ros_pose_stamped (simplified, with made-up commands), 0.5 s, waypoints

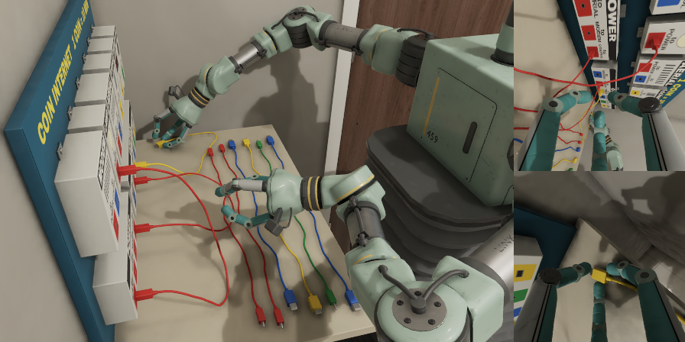R 636 -518 870, 71 4 -71, -70 -3 -71, 27, tips 0 -22 147, 18 10 146, -19 10 146. L 525 -36 1009, 84 -48 -26, 45 32 84, 30, tips 0 23 146, 20 -11 147, -20 -11 147. Base. Camera 617 567 1504, -19 -79 -58, -97 24 0
right_pose: {position: {x: 0.6362, y: -0.5181, z: 0.8698}, orientation: {x: -0.669, y: 0.637, z: -0.263, w: 0.280}}
right_gripper: {position: 0.0273}
right_thumb: {thumb_x: 0.0000, thumb_y: -0.0225, thumb_z: 0.1465}
right_index: {index_x: 0.0184, index_y: 0.0102, index_z: 0.1461}
right_middle: {middle_x: -0.0188, middle_y: 0.0104, middle_z: 0.1461}
left_pose: {position: {x: 0.5255, y: -0.0359, z: 1.0095}, orientation: {x: 0.562, y: 0.563, z: 0.158, w: 0.585}}
left_gripper: {position: 0.0297}
left_thumb: {thumb_x: 0.0000, thumb_y: 0.0227, thumb_z: 0.1463}
left_index: {index_x: 0.0198, index_y: -0.0114, index_z: 0.1469}
left_middle: {middle_x: -0.0199, middle_y: -0.0114, middle_z: 0.1466}
base: {forward: 0.0000, left: 0.0000, turn_left: 0.000}

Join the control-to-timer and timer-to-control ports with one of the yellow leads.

right_pose: {position: {x: 0.6382, y: -0.5186, z: 0.8638}, orientation: {x: -0.669, y: 0.637, z: -0.263, w: 0.280}}
right_gripper: {position: 0.0198}
right_thumb: {thumb_x: 0.0000, thumb_y: -0.0129, thumb_z: 0.1465}
right_index: {index_x: 0.0169, index_y: 0.0099, index_z: 0.1463}
right_middle: {middle_x: -0.0191, middle_y: 0.0105, middle_z: 0.1462}
left_pose: {position: {x: 0.5251, y: -0.0357, z: 1.0096}, orientation: {x: 0.561, y: 0.564, z: 0.160, w: 0.585}}
left_gripper: {position: 0.0299}
left_thumb: {thumb_x: 0.0000, thumb_y: 0.0221, thumb_z: 0.1463}
left_index: {index_x: 0.0200, index_y: -0.0113, index_z: 0.1469}
left_middle: {middle_x: -0.0201, middle_y: -0.0116, middle_z: 0.1466}
base: {forward: 0.0000, left: 0.0001, turn_left: 0.001}
